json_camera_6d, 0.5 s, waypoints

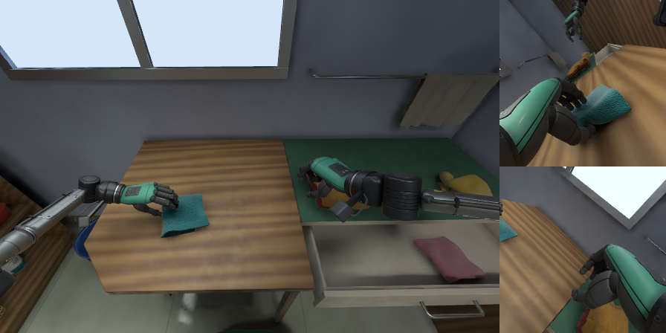R 147 51 526, -24 45 86, -41 -85 33, 17, tips 15 24 124, 15 69 125, 7 44 74, -10 40 66, -21 40 59. L -268 145 649, 53 58 62, -85 42 33, 43, tips 15 -18 124, 21 -76 125, 4 -76 125, -12 -76 121, -28 -78 110. Base. Head 0 41. Camera 1376, 0 -71 -70
{"right": {"position": [0.147, 0.051, 0.526], "rotation": [-0.882, 0.270, -0.387, -0.406, -0.852, 0.330], "gripper": 0.017, "thumb": [0.015, 0.024, 0.124], "index": [0.015, 0.069, 0.125], "middle": [0.007, 0.044, 0.074], "ring": [-0.010, 0.040, 0.066], "little": [-0.021, 0.040, 0.059]}, "left": {"position": [-0.268, 0.145, 0.649], "rotation": [0.068, 0.701, -0.710, -0.846, 0.417, 0.331], "gripper": 0.043, "thumb": [0.015, -0.018, 0.124], "index": [0.021, -0.076, 0.125], "middle": [0.004, -0.076, 0.125], "ring": [-0.012, -0.076, 0.121], "little": [-0.028, -0.078, 0.110]}, "base": [0.000, 0.000, 0.000], "head": [-0.001, 0.720]}

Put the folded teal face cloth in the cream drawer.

{"right": {"position": [0.147, 0.051, 0.526], "rotation": [-0.882, 0.270, -0.387, -0.406, -0.852, 0.330], "gripper": 0.017, "thumb": [0.015, 0.025, 0.124], "index": [0.015, 0.068, 0.125], "middle": [0.006, 0.044, 0.074], "ring": [-0.010, 0.040, 0.066], "little": [-0.021, 0.040, 0.059]}, "left": {"position": [-0.280, 0.141, 0.644], "rotation": [0.088, 0.699, -0.709, -0.840, 0.435, 0.324], "gripper": 0.046, "thumb": [0.015, -0.016, 0.124], "index": [0.021, -0.078, 0.125], "middle": [0.004, -0.078, 0.125], "ring": [-0.012, -0.078, 0.121], "little": [-0.028, -0.080, 0.110]}, "base": [0.000, 0.000, 0.000], "head": [-0.002, 0.720]}
